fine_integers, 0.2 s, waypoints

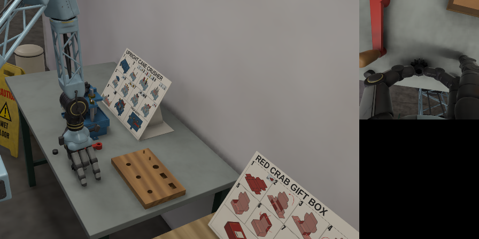R 468 269 18, 1 0 -100, 12 -99 0, 18, tips 0 -22 157, 30 103 172, 0 19 159, -30 108 170. Base. Camera 86 -879 973, 51 69 -52, 83 -54 10
46805,26874,1757,-31321,-1964,-88,1789,0,-2197,15722,3034,10317,17249,0,1922,15927,-3034,10762,17048,0,0,0

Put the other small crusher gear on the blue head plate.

47254,27564,4739,-31271,-2647,-85,310,0,-1575,15384,3034,9799,17540,0,712,15382,-3034,10636,17163,13,4,0
